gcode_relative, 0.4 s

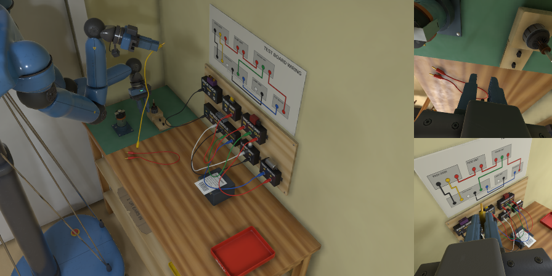R 543 -97 599, 82 -45 -34, -48 -88 1, 10. L 562 132 122, -2 -34 -94, 100 -5 0, 22. Base. Camera -56 -1390 1437, 40 62 -68, 84 -54 0

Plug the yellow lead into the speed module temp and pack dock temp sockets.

T1 G91 G1 X18.8 Y-10.1 Z-37.7 A1.1 B1.9 C0.0 S0.0
T2 G91 G1 X-21.5 Y-34.8 Z-3.3 A-13.8 B0.7 C6.3 S22.5
